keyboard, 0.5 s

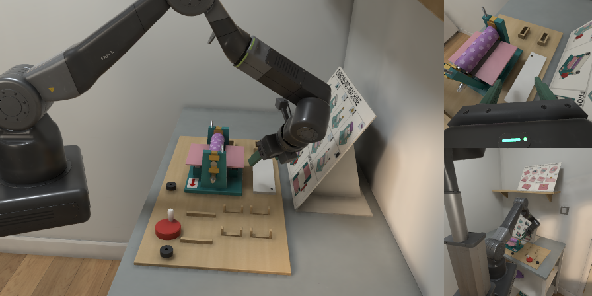R 130 509 996, -33 72 60, 88 0 48, 70. Base. Camera 600, 1 44 90, 100 -3 0

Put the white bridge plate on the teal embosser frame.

> f23 s11 i2 e20 j1
